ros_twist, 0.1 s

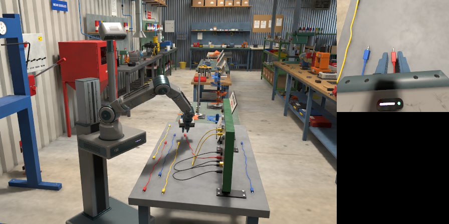R 293 514 44, -40 42 -82, 73 69 -1, 22. Base. Camera 1415 -1191 773, -58 77 -28, 80 60 0

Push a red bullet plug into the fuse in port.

twist: {linear: {x: 0.000, y: 0.002, z: -0.078}, angular: {x: -0.01, y: -0.04, z: -0.10}}
gripper: {position: 0.022}
cmd_vel: {linear: {x: 0.000, y: 0.000}, angular: {z: 0.00}}
